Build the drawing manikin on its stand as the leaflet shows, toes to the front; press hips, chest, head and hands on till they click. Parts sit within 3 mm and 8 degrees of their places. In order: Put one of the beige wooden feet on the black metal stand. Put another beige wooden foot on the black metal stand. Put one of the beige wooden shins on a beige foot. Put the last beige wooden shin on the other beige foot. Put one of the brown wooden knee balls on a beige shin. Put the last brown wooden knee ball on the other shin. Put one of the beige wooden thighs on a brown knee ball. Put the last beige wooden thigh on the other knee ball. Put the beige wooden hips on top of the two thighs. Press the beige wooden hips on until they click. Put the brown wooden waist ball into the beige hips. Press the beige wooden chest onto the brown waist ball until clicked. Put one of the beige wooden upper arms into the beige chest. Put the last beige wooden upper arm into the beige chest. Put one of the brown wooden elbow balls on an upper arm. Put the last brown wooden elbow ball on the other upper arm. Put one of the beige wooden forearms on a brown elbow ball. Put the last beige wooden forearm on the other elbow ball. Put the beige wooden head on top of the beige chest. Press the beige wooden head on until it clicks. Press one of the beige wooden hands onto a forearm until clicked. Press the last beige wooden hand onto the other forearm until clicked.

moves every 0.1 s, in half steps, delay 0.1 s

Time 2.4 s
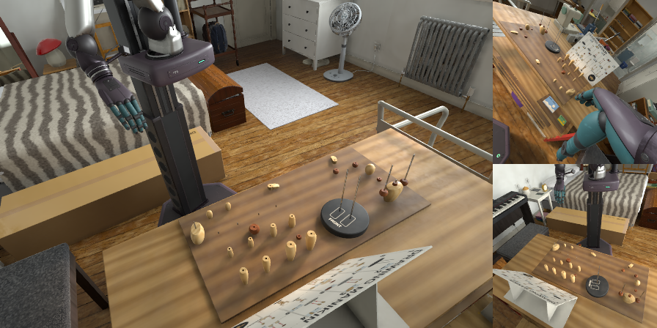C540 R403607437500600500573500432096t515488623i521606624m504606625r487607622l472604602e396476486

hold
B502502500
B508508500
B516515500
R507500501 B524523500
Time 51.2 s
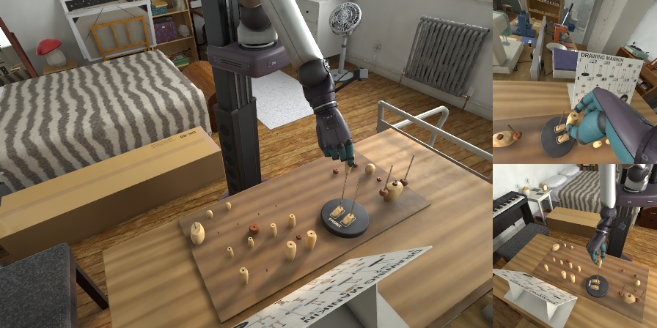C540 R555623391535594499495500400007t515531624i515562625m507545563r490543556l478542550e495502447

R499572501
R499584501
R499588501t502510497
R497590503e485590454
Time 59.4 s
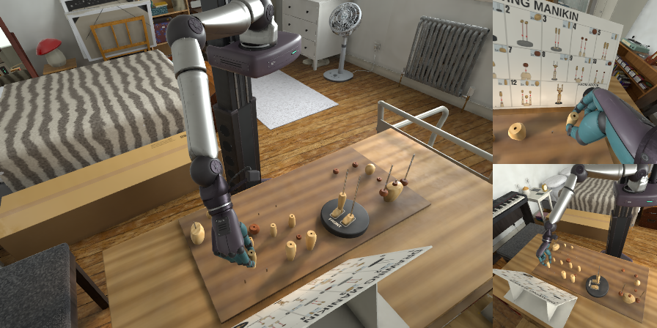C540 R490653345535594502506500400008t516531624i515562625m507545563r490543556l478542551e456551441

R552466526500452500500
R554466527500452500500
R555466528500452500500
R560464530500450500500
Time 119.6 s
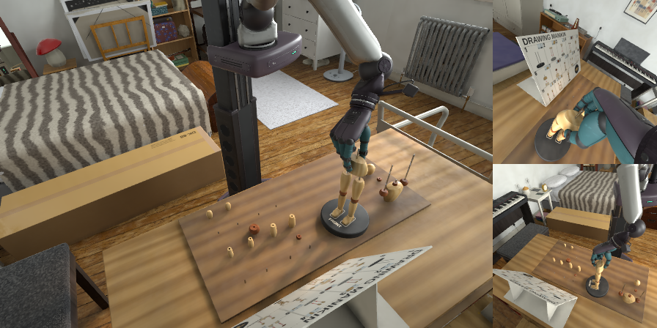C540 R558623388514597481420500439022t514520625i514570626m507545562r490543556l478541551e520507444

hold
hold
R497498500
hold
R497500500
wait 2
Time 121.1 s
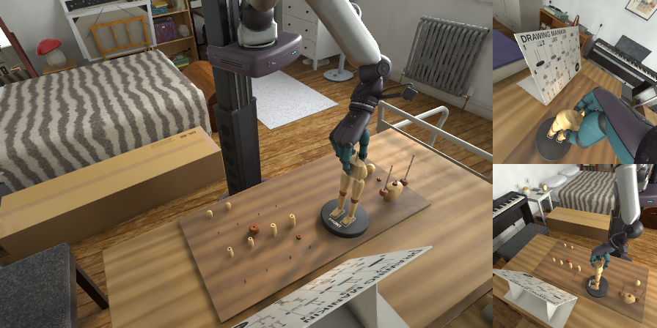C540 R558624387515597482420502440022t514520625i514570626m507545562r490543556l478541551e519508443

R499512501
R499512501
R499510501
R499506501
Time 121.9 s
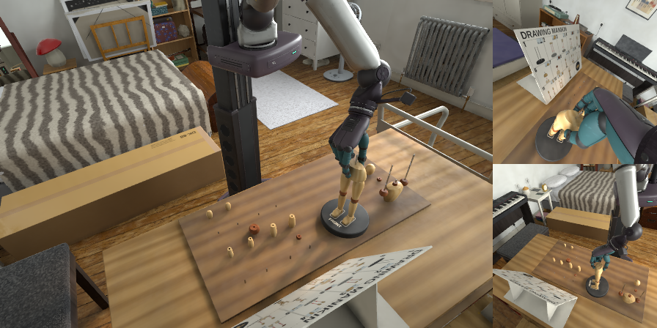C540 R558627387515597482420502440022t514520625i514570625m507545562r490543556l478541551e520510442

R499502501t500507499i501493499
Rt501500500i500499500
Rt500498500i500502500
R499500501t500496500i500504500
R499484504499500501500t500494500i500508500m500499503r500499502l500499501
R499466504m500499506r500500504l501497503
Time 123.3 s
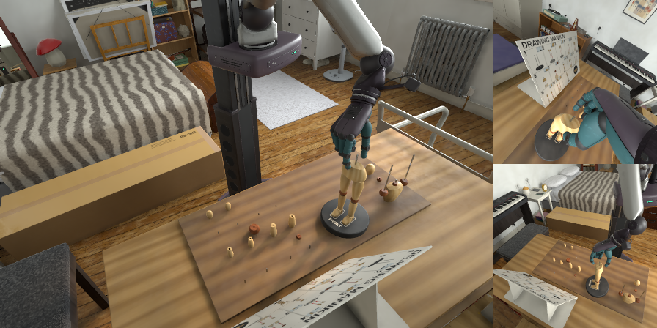C540 R558619388514597481420500440030t515515625i515578626m507543574r490540566l478539559e519504446

hold
Rt500505500i500494500
hold
Rt500505500i500494500
Rt500505500i500494500
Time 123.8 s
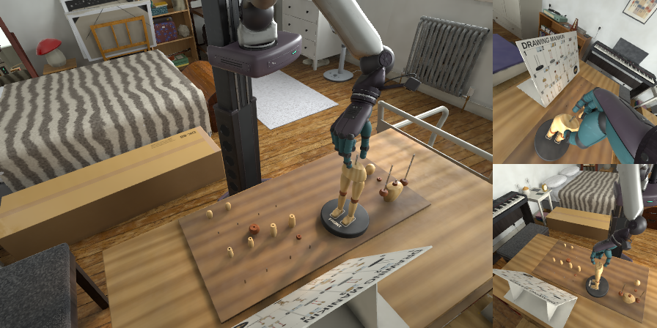C540 R558619388514597481420500440023t515520625i515572626m507543574r490540566l478539559e519504446

Rt500505500i500494500
Rt500505500i500494500
Rt500505500i500494500
Rt500505500i500494500
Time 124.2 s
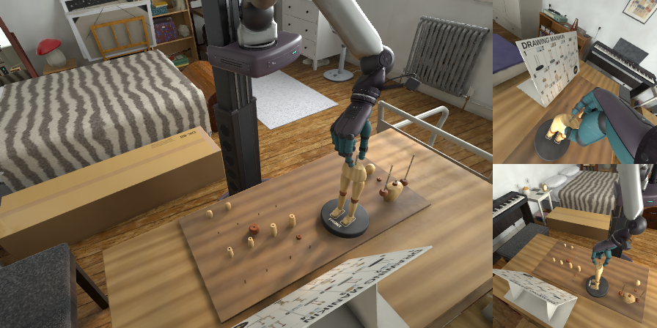C540 R558619388514597481420500440013t515526625i515565626m507543574r490540566l478539560e519504446

Rt500506500i500493500
Rt500506500i501493500
Rt500506500i501493500
Rt500506500i501493500
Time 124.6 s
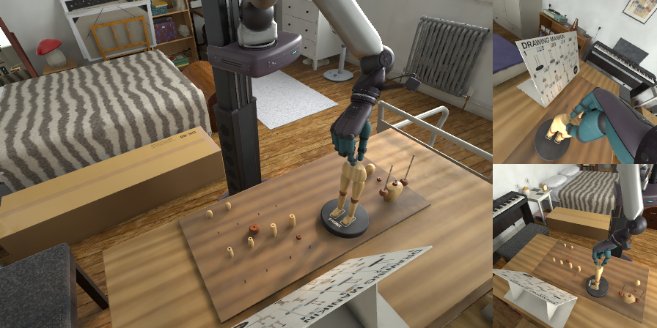C540 R558619388514597481420500440002t515533625i516557626m507543574r490540566l478539559e519504446

Rt500506499i501494499
Rt499506499i500496499
R499500501t500504500i500499500
R499508501t501504498i501494498
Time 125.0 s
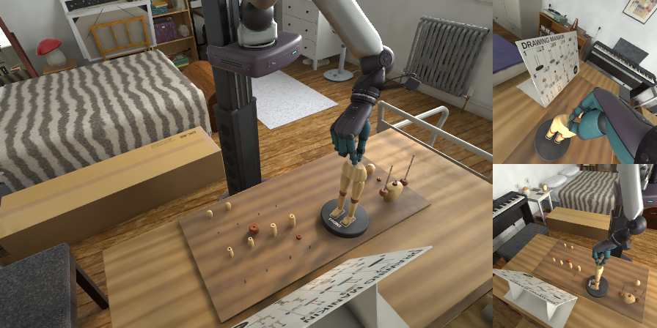C540 R558619388514597481420500440000t515538625i516554626m507543574r490540566l478539560e519504446

R499514501t501507497i502488496m500500498r500500498l501501498
R499520501t501510496i502486495m500500497r500500497
R500524503m500500497r500500497l501501497
R500530503m500500497r500500497
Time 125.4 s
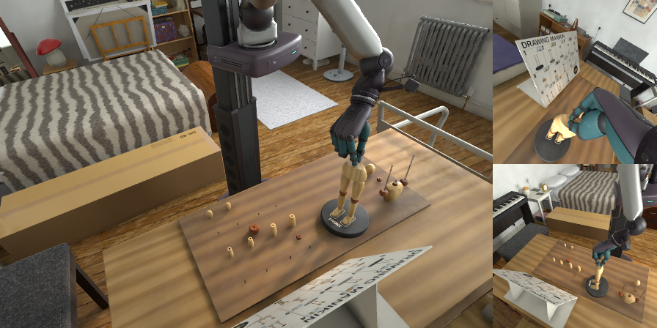C540 R558620388514597480420500440000t515538624i516552626m507543571r490540563l479540557e519505445

R500534503m500500497r500500497l500500498
R500534503t501511497m500500497r500500497l500500498
hold
R500534503504500501500m500500497r500500497l500501498
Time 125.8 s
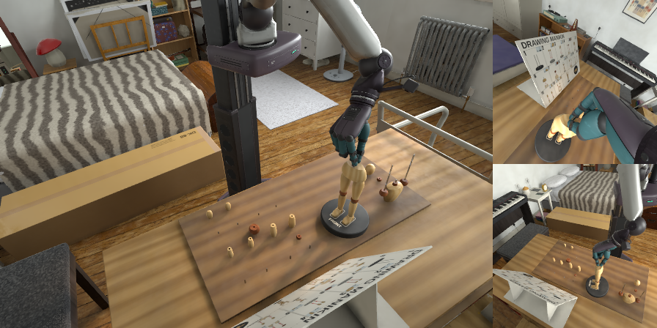C540 R558620388515597480420500440000t515539624i516552626m507543568r490540560l479540555e520506445

R500532503
R500524503m500500497r500501498l500501498
R500512503
R500504503
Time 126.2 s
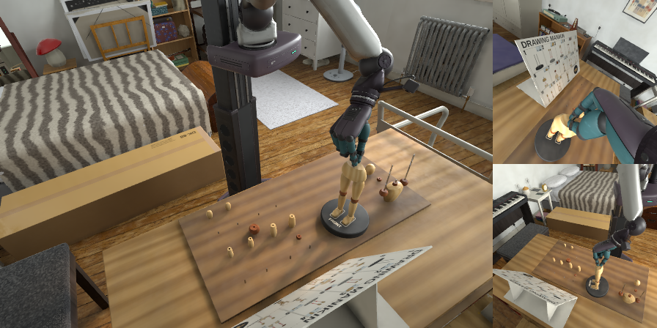C540 R558620388514597481420500440000t515539624i516552626m507543564r490541558l478541552e519506445

R500496503m500501499r499501499l500501498
R500494503
Rm500501499r500501499
Rm500501499r500501499
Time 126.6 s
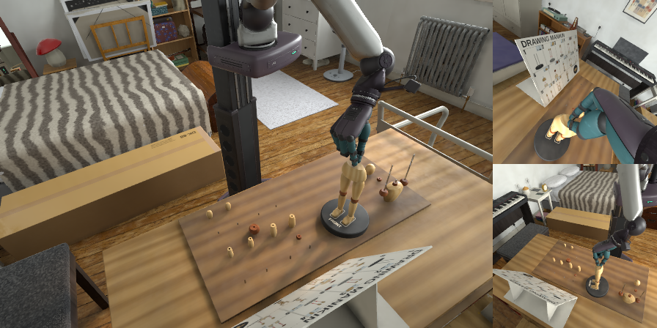C540 R558620388514597482420500440000t515539624i516552626m507545563r490542556l478542551e519505445

Rr500502499
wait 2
Rt501505498i501493498
R500500503t500499500i500499500r500499500
Rt500498500i500502500
R497498506t500496500i500504500
R487490518t500490500i498512499m500499503r500499502l500499501
R469484531t500479500i498527497m500499506r500498506l501498505
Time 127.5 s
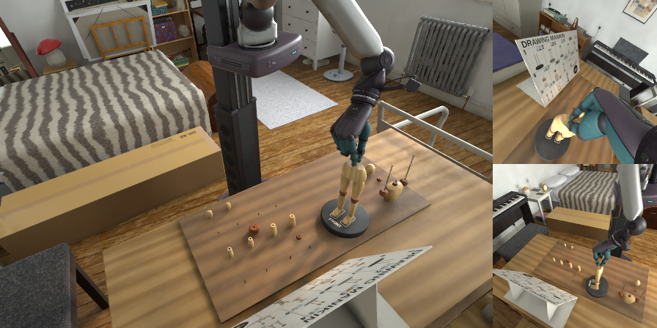C540 R558619388514597482420500440000t515535624i516555626m507545563r490542556l478542550e519504446

R438496533499496499500t500483500m500499504r500500505l500498504
R411516524496490499500i500513499m500497505r500499503l501498505e454478509
R390542511494486497500i500501501m499500506r500500502l500499504
R384558500496484496500r500500502l501499504
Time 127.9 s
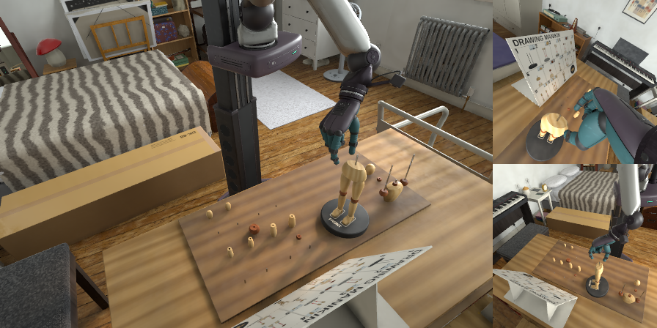C540 R547620392515597481422500438028t515517624i515579624m507542570r490541561l479539556e512500448

R381568495496484496500i500498501m500501503r500500502l500500502
R382570493495484493500r500500502l500500502
R382572493495484493500m500500501r500500502
R382572493495484493500r500500502e412548469
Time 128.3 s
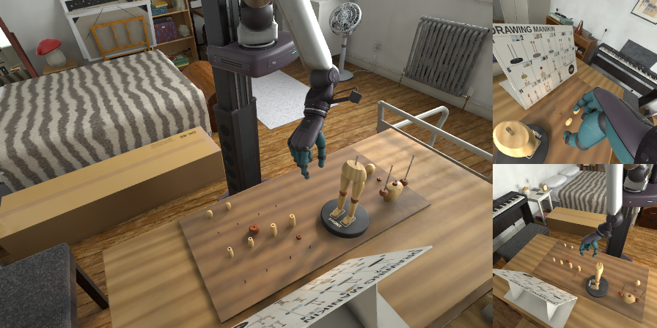C540 R528631391520596480428500430028t515517624i515577626m506543574r490541564l478539559e503504444

R381572492496484496500e397558471
R381572492494484495500
R382570490494482495500
R382570490494482495500
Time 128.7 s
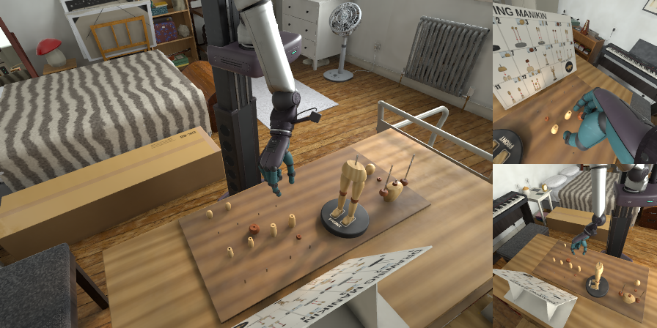C540 R509643389524595480435500424028t515517624i515577626m506543574r490541566l478539560e485514440

R385570490494484495500
R390572490495484493500
R409570490496486496500
R432564489496488496500
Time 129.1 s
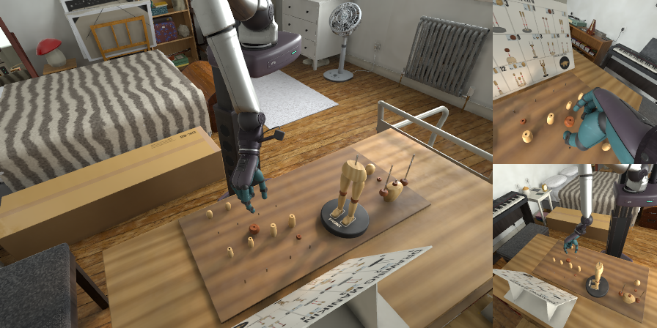C540 R490655386530593480443501418028t515517624i515577626m506543574r490541566l478539560e465527441

R466554490
R491540492
R504524496
hold
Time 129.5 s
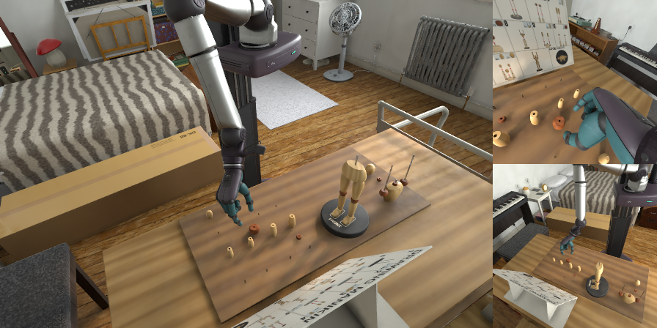C540 R484664384532593480446500416028t515517624i515577626m506543574r490541566l478539560e459536441

hold
hold
hold
R508510497e501512496
R515522495e507524490
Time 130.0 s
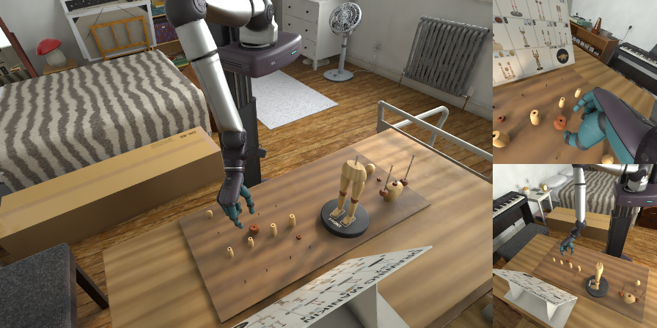C540 R484665384532593480446500416028t515517624i515577626m506543574r490541566l478539560e459536441

R522534490e512536484
R524538489e516540482
R521536489e515538484
R515530492
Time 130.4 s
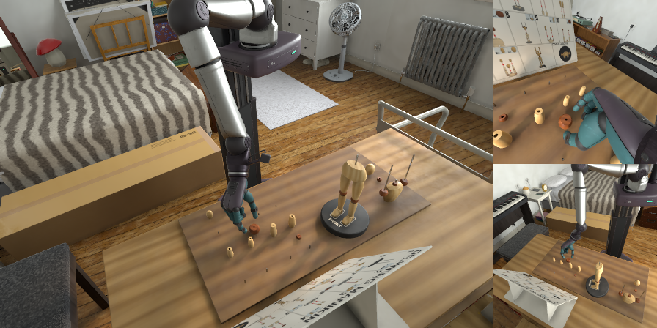C540 R488671382532593480446500416028t515517624i515577626m506543574r490541566l478539560e461543438

R510518495
hold
hold
hold
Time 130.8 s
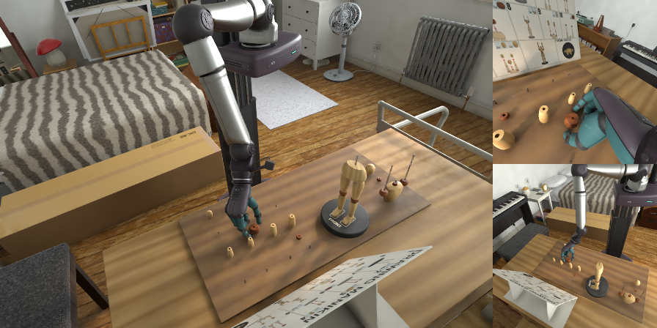C540 R489674381532593480446500416028t515517624i515577626m506543574r490541566l478539560e463545437

hold
hold
R502498504
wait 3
Rt500505500i500494500
hold
Ri500494500
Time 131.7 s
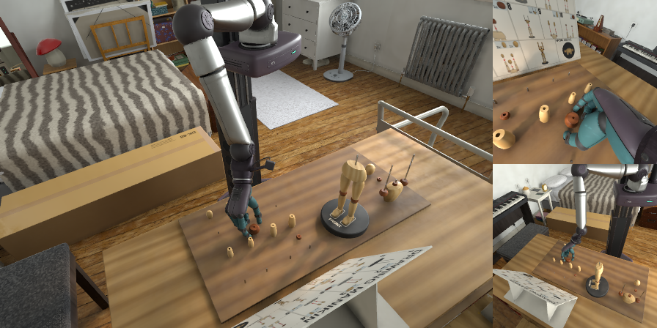C540 R489674381532593480446500416025t515519624i515574626m506543574r490541566l478539560e463545437

Rt500504500i500494500
Ri500494500
Rt500504500i500493499
Rt500499500i500497499
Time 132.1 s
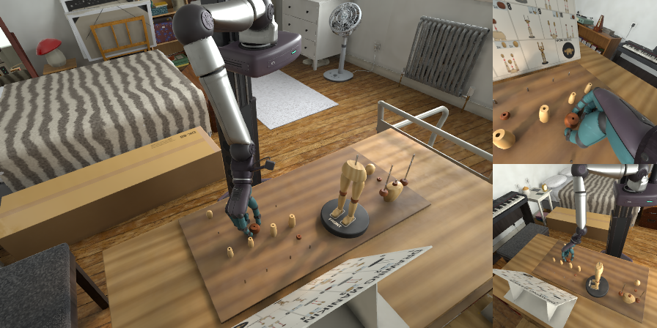C540 R489674381532593480446500416018t515523624i515568626m506543574r490541566l478539560e463545437

Rt501505499i501494498m500500499l501500499
Rt501510498i502491498m500500497r500500497l501500497
Rt501513497i502489497
Rm500500497r500500497l501500497
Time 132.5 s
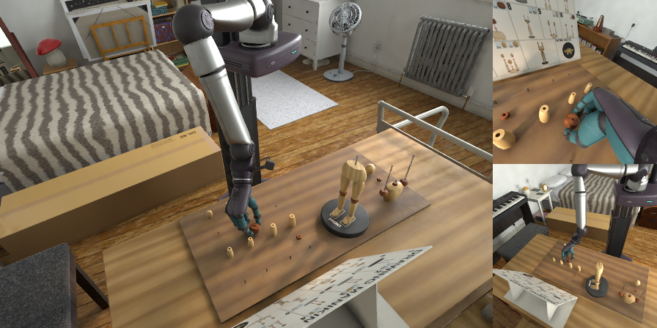C540 R489674381532593480446500416016t515523624i516566625m506544572r490541564l479539558e463545437

Rm500500497r500500497l501500497
Rt501511498m500500497
Rm500500497r500500497l500500498
Rm500500497r500500497l500500498
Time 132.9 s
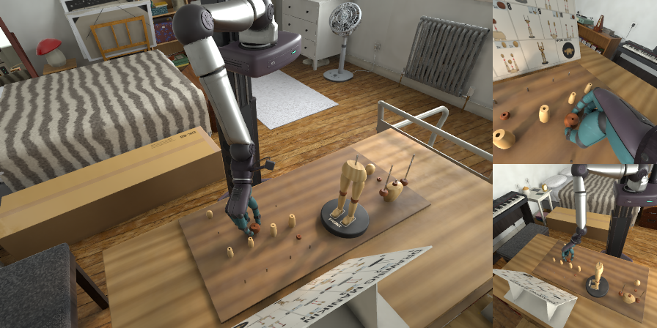C540 R489674381532593480446500416016t515523624i516566625m506544568r491540560l479539555e463545437

hold
Rm500500497r499501498l500501498
R501488501
R501470501
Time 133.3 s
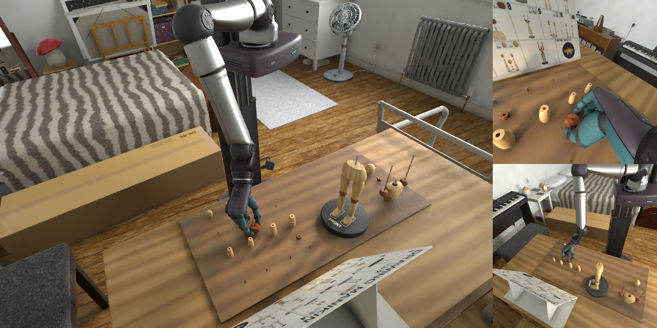C540 R489674381532593480446500416016t515523624i516566625m506544564r490541558l479540552e463545437

R509446502500498500500m500501498r500501499l500501499
R526424504500492500500
R547410505500482500500
R570404506500474500500i501490498r500501499l500501499
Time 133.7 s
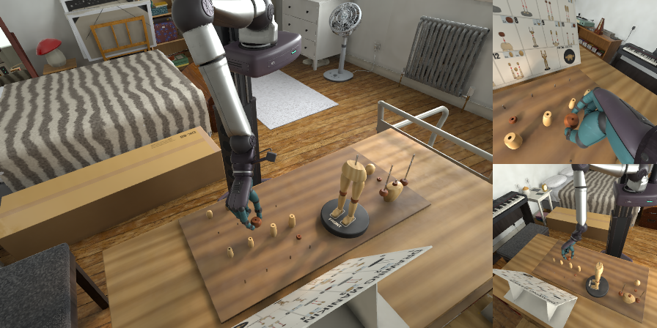C540 R493663382532593481449500414017t515523624i516566625m506545563r490542557l478541551e465535438

R587406508500468500500
R595408508500464500500
R598410508500464500500
R600408509500462500500
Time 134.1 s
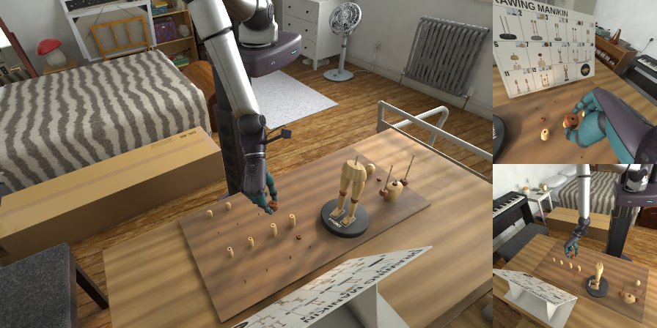C540 R510646383535593488469500405016t515524624i516566626m506545562r490543556l478542551e471521441

R600408509500462500500
R600408509500462500500
R600410509501462499500
R601410508501464499500
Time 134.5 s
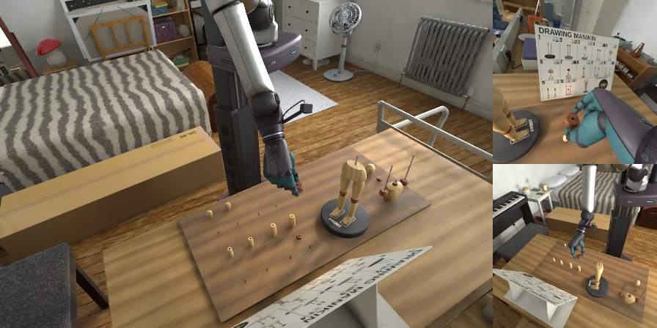C540 R525633384537593495488500401016t515524624i516566626m506545562r490543556l478542551e478509445

R601410508501464499500
R601410508500464500500
R600410509500462500500
R600410509499462499500
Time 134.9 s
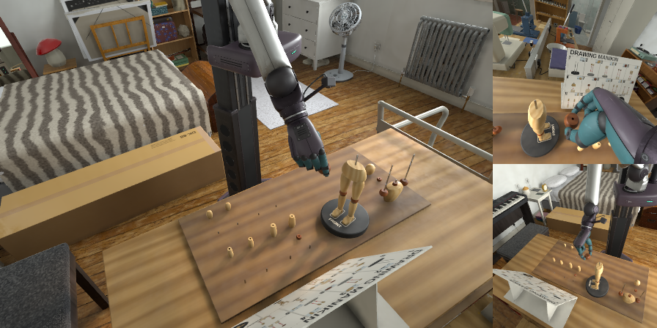C540 R542618386537593504509500400016t515524624i516566626m506545562r490543556l478542551e484500450

R592422508499466499500
R582442507500470500500
R561472507500476500500
R536500505
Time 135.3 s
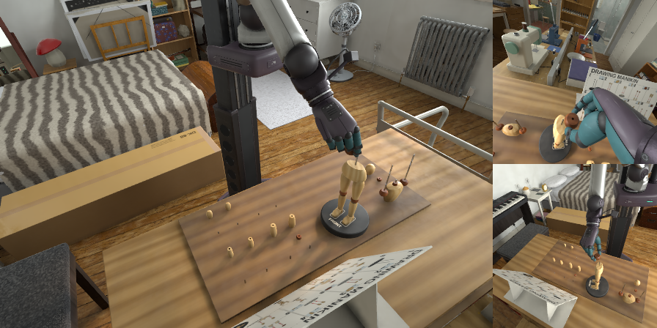C540 R557608387535593511528500404016t515524624i516566626m506545562r490543556l478542551e487496453

R514514505
R503512503
hold
hold
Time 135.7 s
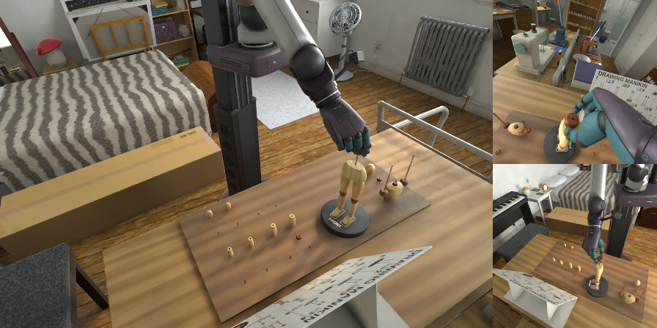C540 R558610387535593511530500404016t515524624i516566626m506545562r490543556l478542551e487498451

hold
hold
R499502501501500501500t502511498i501489497
R500504500504500501500
R500508500
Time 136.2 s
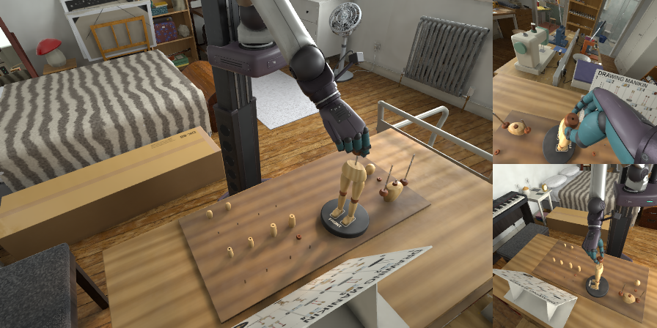C540 R558610387535593512530501404016t516524624i515566625m506545562r490543556l478542551e488498450

R500510500
R500510503
R500508503
R500508503
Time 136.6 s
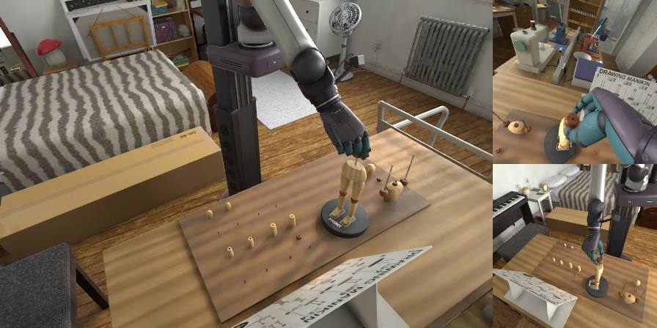C540 R558612387535593513530502404016t516524624i515566625m506545562r490543556l478542551e488500449

R499506501
R499504501
hold
hold
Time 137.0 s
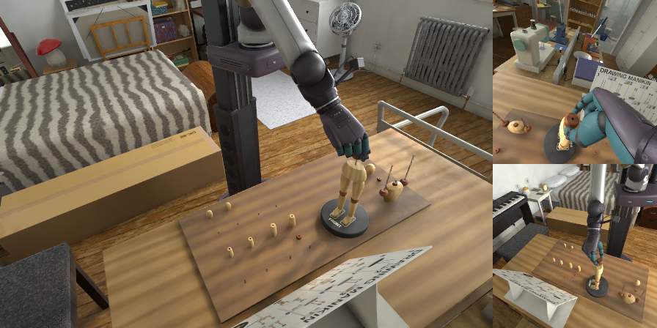C540 R558613387535593513530502405016t516524624i515566625m506545562r490543556l478542551e488500449

hold
R500512503
R500524503
R500534503
R499534504
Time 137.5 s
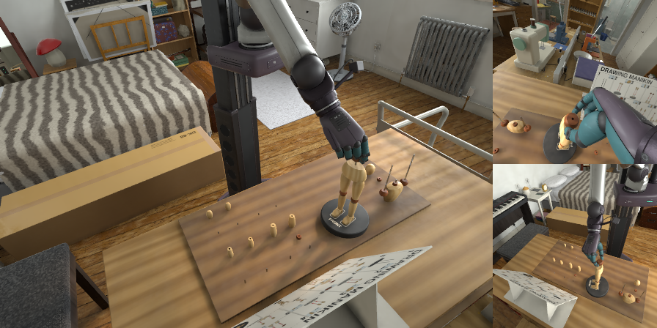C540 R558616387535593513530502405016t516524624i515566625m506545562r490543556l478542551e488502447

R499524504
Rt500511497
hold
R500500503499500501500
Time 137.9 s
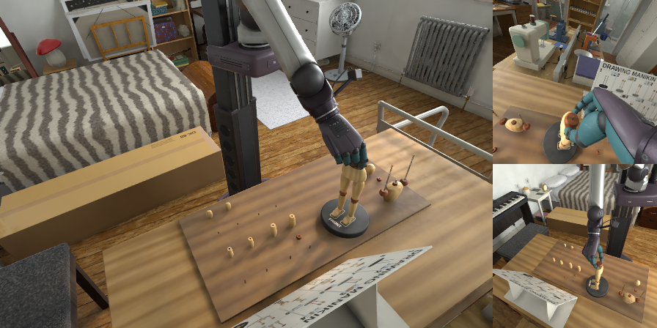C540 R558619387535593513530502404016t516524624i515566625m506545562r490543556l478542551e488505445

hold
hold
hold
Rt500510498i501492498m500500501
